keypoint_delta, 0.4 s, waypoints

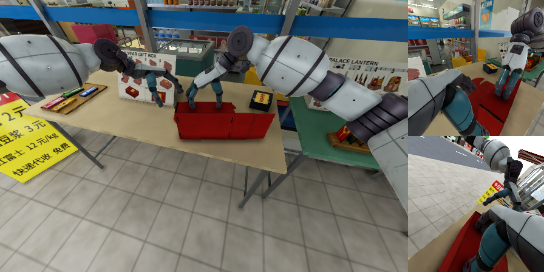R 7 349 502, -1 100 1, -100 -1 0, 90, tips 21 2 154, 30 114 154, 6 113 155. L -152 334 545, 47 84 -28, -58 5 -82, 104, tips 21 4 153, 30 -120 155, 5 -120 155. Base. Head 0 48. Camera 1344, 0 74 67, 100 0 0

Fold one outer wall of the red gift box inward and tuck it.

R500506500506499498497502497t500499500i500500500m501502500 L477509458577484520489490559t500500500i500500500m500500500
